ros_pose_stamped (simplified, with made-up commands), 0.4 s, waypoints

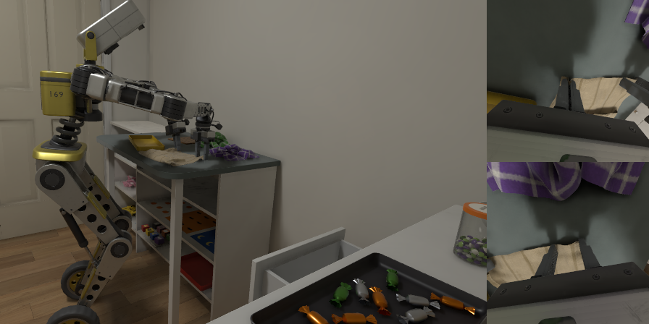R 493 -55 814, 0 1 -100, 53 -85 0, 41. L 406 89 817, 12 -28 -95, 42 -86 31, 2. Base. Camera 191 -1490 1142, 32 92 -23, 95 -31 7
right_pose: {position: {x: 0.4933, y: -0.0545, z: 0.8138}, orientation: {x: -0.962, y: -0.273, z: -0.002, w: 0.003}}
right_gripper: {position: 0.0413}
left_pose: {position: {x: 0.4062, y: 0.0886, z: 0.8169}, orientation: {x: 0.963, y: 0.220, z: 0.025, w: 0.153}}
left_gripper: {position: 0.0019}
base: {forward: 0.0000, left: 0.0000, turn_left: 0.000}

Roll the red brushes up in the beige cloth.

right_pose: {position: {x: 0.4934, y: -0.0545, z: 0.8103}, orientation: {x: -0.962, y: -0.273, z: -0.002, w: 0.003}}
right_gripper: {position: 0.0383}
left_pose: {position: {x: 0.4061, y: 0.0886, z: 0.8166}, orientation: {x: 0.963, y: 0.220, z: 0.025, w: 0.154}}
left_gripper: {position: 0.0000}
base: {forward: 0.0001, left: 0.0000, turn_left: 0.000}
